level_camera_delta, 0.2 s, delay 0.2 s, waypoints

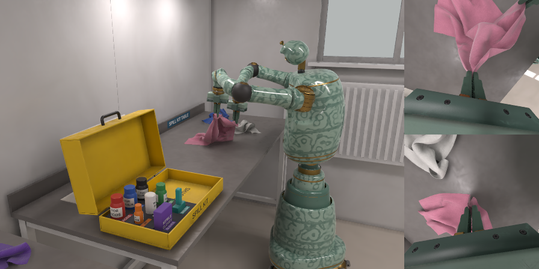R 194 541 2010, -9 100 3, 86 10 -51, 4. L 74 461 1854, -9 100 2, 97 9 -24, 3. Base. Camera 667, 0 30 96, 100 1 0

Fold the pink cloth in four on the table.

R481452539505479508499 L496475503501499504498 B500500500
